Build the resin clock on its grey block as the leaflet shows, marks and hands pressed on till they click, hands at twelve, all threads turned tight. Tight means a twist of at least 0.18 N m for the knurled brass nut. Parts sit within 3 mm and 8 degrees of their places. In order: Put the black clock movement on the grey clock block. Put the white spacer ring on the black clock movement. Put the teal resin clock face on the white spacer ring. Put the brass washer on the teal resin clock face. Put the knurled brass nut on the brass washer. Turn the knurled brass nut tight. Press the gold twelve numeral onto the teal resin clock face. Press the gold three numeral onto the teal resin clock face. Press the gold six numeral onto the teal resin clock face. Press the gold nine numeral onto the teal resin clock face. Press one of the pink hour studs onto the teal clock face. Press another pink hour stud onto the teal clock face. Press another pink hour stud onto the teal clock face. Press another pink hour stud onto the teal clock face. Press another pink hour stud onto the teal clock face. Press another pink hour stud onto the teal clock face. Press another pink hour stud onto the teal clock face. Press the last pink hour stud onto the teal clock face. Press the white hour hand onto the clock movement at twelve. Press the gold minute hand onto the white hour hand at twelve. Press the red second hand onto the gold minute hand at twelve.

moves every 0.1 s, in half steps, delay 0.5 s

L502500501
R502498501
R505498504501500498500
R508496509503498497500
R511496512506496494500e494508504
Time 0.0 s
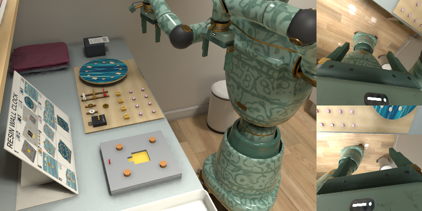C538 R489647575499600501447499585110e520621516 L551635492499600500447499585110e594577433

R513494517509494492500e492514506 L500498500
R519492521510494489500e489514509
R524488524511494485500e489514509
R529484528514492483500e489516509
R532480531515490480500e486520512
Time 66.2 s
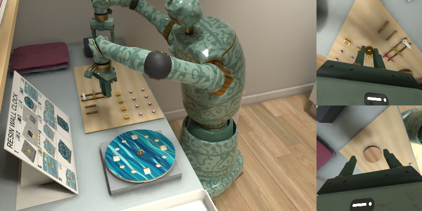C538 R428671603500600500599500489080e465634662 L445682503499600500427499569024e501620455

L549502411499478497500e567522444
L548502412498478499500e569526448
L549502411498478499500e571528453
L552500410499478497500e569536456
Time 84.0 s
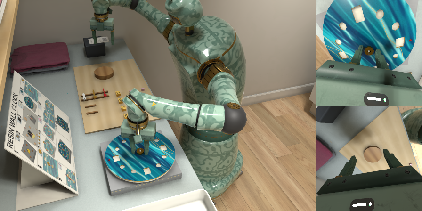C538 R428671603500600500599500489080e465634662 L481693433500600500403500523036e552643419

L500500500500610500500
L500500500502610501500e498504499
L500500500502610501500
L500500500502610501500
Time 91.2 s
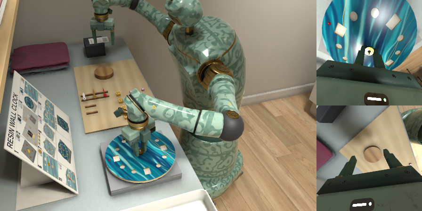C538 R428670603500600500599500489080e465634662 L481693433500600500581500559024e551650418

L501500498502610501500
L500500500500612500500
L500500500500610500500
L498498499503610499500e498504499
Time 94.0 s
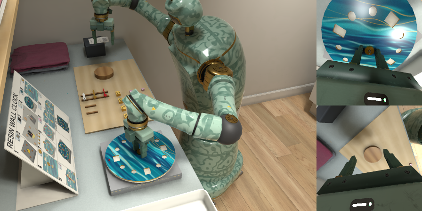C538 R428671603500600500599500489080e465634662 L481694433500600500571500430036e550653418

L502498501498390499500e504484500
L502498501498390499500
L500498500498390499500
L500500500498392499500
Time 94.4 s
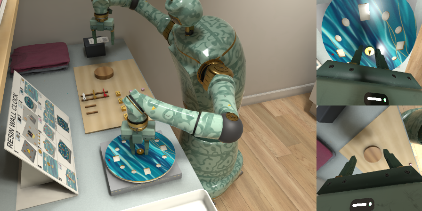C538 R428670603500600500599500489080e465634662 L481694433500600500600500506036e551651418

L502500501498392499500
L502498501497388501500
L502498501497390501500
L502498501500390500500
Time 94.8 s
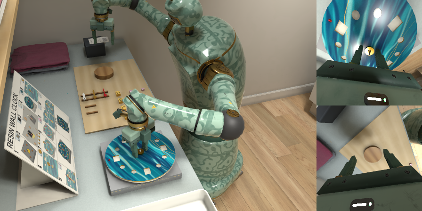C538 R428671603500600500599500489080e465634662 L481694433500600500562500579036e551649418

L502500501500390500500e502486501
L500500500498392499500
L500498500498392499500
L500500500498398499500
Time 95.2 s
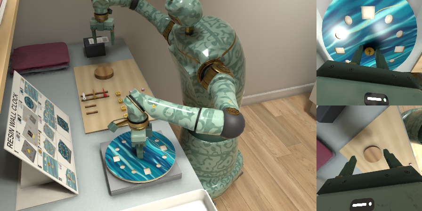C538 R428671603500600500599500489080e465634662 L481694433500600499483501599036e551647418

L502498501500438500500
L503498499499476502500
hold
hold
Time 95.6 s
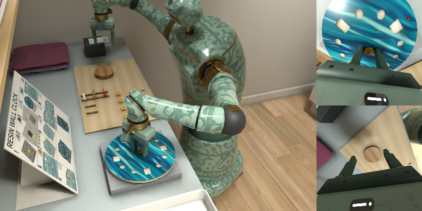C538 R428670603500600500599500489080e465633662 L481694433500600500416500554036e552645419

L500500500500548500464
L500500500503594499500
L502498501503608499500
L502498501502608501500
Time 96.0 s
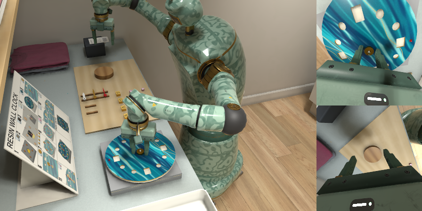C538 R428670603500600500599500489080e465633662 L481694433500600500401500517036e552644419

L500498500502608501500e501504498
L500498500502610501500
L500500500502610501500
L500500500502610501500
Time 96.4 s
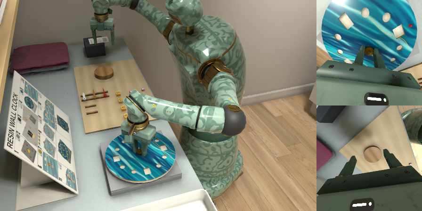C538 R428670603500600500599500489080e465633662 L481694433500600500419500559026e552645419

L502500501502608501500
L500500500502606501500
L501500498503610499500
L501500498503610499500
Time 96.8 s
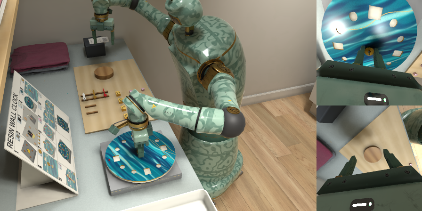C538 R428670603500600500599500489080e465634662 L481694433500600500498500600025e552647418

L501500498502608501500e503504499
L501500498502604501500
L501500498500584500500
L500500500500564500500
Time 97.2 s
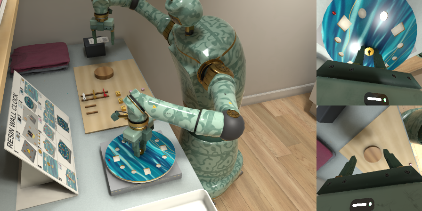C538 R428670603500600500599500489080e465634662 L481694433500600500565500576025e551649418

L500500500500552500500
L501500498501552498500
L501500498501552498500
L500500500500548500500
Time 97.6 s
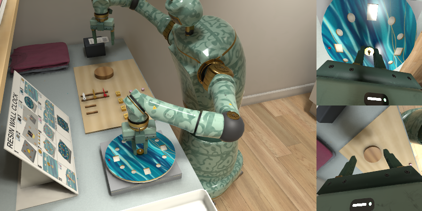C538 R428670603500600500599500489080e465634662 L481694433499600500600501507025e551651418

L500500500500536500500
L498500499500524500500
L498498499500518500500
L498498499500516500500
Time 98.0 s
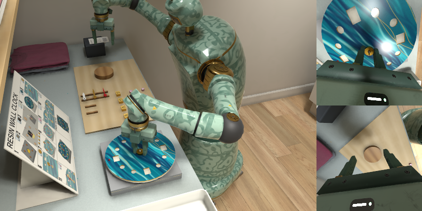C538 R428670603500600500599500489080e465634662 L481694433500600500592500461025e551652418

L498498499498516499500
L498500499498520499500
L498500499500532500500
L498500499500542500500
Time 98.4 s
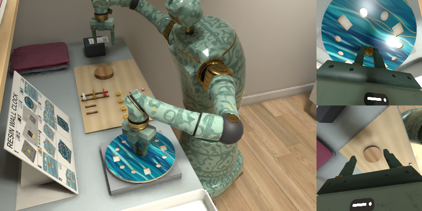C538 R428670603500600500599500489080e465634662 L481694433499600500583501444025e551653418

L498500499500534500500
L498500499500524500500
L498498499500518500500
L498498499500516500500
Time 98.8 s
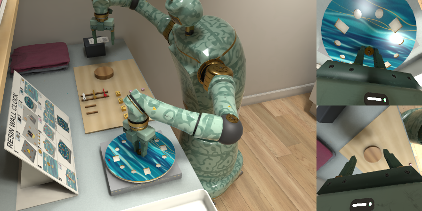C538 R428670603500600500599501489080e465634662 L481694433500600500570500429025e551653418

L498498499500516500500
L498500499499518502500
L498500499499530502500
L498498499500542500500
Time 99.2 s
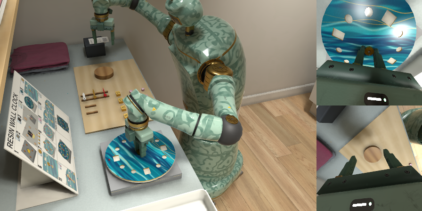C538 R428670603500600500599500489080e465634662 L481694433500600500553500415025e550654418

L498498499502536501500
L498498499502524501500
L500500500500492500500
hold
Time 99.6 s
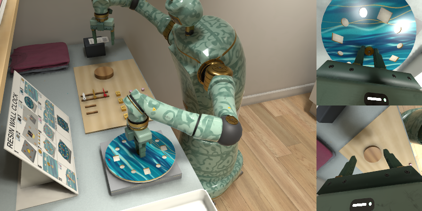C538 R428670603500600500599500489080e465634662 L481694433500600500542500409025e550654418

hold
hold
hold
L500500500500508500500
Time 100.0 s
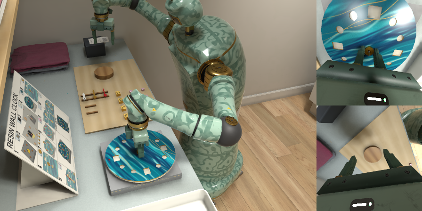C538 R428670603500600500599500489080e465634662 L481694433500600500521500402025e550655418

L500500500500518500500
L500500500500522500500
L500500500500520500500
L500500500500512500500
hold
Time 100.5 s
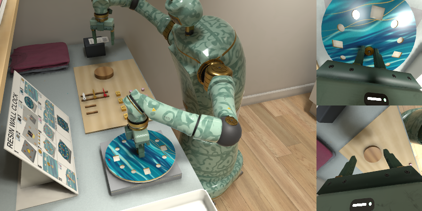C538 R428670603500600500599500489080e465634662 L481694433500600500527500404025e550655418

hold
hold
hold
hold
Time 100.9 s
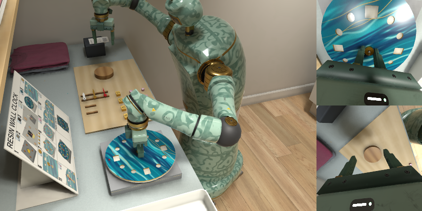C538 R428670603500600500599500489080e465634662 L481694433501600500512500401025e550655418

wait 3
L500500500500518500500
L500500500500534500500
L500500500502540501500
L500500500502540501500
L500500500500494500500
hold
hold
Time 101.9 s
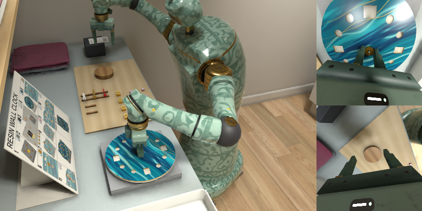C538 R428670603500600500599500489080e465634662 L481694433501600500503500400025e550656418

hold
hold
L500500500500510500500
L500500500500520500500
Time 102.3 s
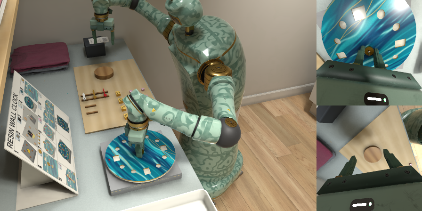C538 R428671603500600500599500489080e465634662 L481694433501600500490500401025e550656418

L500500500500522500500
L500500500500520500500
L500500500500512500500
hold
